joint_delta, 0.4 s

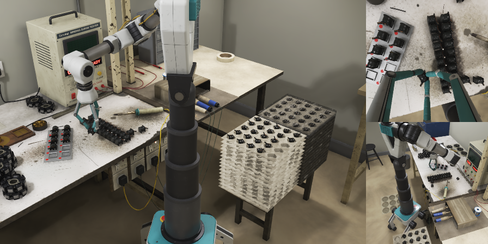R joints 45 36 -71 99 -130 91 46, 410 -115 833, 0 -11 -99, -98 -22 3, 14, tips 0 -19 199, 2 1 198, -16 10 199. Torso joints 512. Base. Camera -202 1388 1785, 12 -85 -51, -99 -14 0

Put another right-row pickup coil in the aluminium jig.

R506368567343457560792486t500510497i490494495m513490495 B500500500
